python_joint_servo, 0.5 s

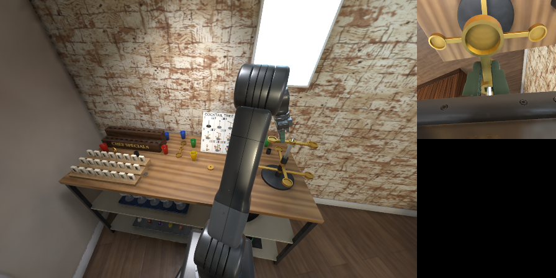R joints 16 33 71 -19 74 85, 553 -278 1069, -3 -31 -95, 99 -10 0, 13. Torso joints 429. Base. Head 9 36. Camera -81 12 1487, 80 12 -58, 15 -99 0
arm.servo_j([0.280, 0.581, 1.232, -0.326, 1.286, 1.478])
arm.gripper.move(0.013)
torso.move(0.429)
base.move(0.000, 0.000, 0.000)
head.move(0.149, 0.620)

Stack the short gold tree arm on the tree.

arm.servo_j([0.281, 0.651, 1.349, -0.351, 1.110, 1.544])
arm.gripper.move(0.000)
